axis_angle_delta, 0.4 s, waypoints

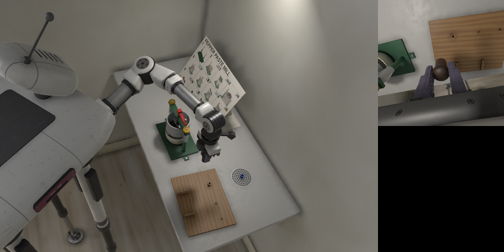R 494 -406 195, 0 0 -100, -58 -81 0, 26. Camera -199 -634 1304, 56 26 -79, 52 -85 9

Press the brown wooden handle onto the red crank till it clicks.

position: 6.9 10.3 7.7; rotation: 0.33 0.94 0.11 0.4; gripper: 0.1
